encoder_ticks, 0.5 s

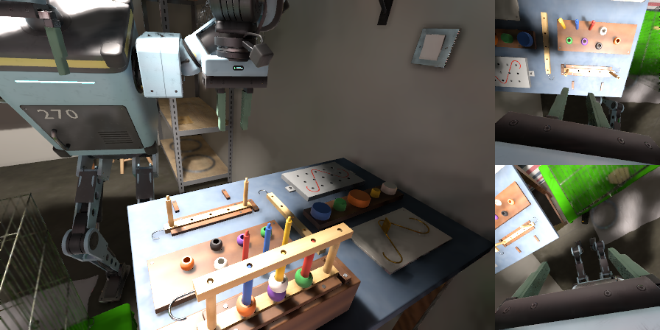R joints 144 1 -66 94 113 -112 101, 362 47 1080, 0 0 -100, 0 -100 0, 110. L joints 27 124 14 113 124 -83 33, 413 405 992, -1 0 -100, 11 -99 0, 34. Torso joints 304. Base. Camera 867 341 1153, -85 19 -48, 18 98 5
3682,2065,1302,3116,3336,774,3200,110,2360,3457,2208,3339,3455,1109,2428,34,304,0,0,2048

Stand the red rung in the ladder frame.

3681,2065,1302,3116,3336,775,3200,110,2058,3565,2303,3123,3477,1235,2423,34,304,0,0,2048
